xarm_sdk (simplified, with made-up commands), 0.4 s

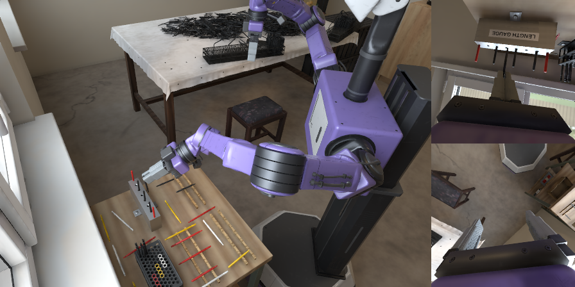R 368 -282 335, 0 0 -100, 0 100 0, 94. L 621 242 138, 76 41 -51, -49 87 -2, 4. Camera 358 795 789, 9 -75 -65, -99 -16 4
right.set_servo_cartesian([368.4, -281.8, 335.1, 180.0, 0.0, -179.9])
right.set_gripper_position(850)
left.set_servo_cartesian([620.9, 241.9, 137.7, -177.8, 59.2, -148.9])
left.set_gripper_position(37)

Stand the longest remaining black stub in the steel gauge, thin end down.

right.set_servo_cartesian([368.4, -281.7, 335.2, 180.0, 0.0, -179.9])
left.set_servo_cartesian([635.7, 246.3, 135.9, -180.3, 64.1, -151.2])
left.set_gripper_position(1)
